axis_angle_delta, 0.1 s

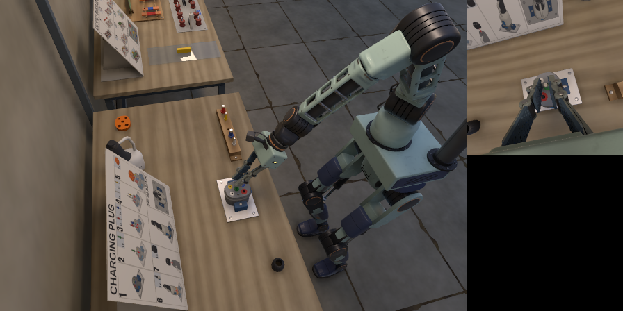R 551 17 123, 56 1 -83, 3 -100 1, 16. Base. Camera 745 565 999, -18 -58 -79, -97 24 4

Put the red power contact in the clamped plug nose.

position: -0.4 -3.5 1.7; rotation: 0.00 0.00 -1.00 2.5; gripper: 3.1
base: 0.0 0.0 0.0
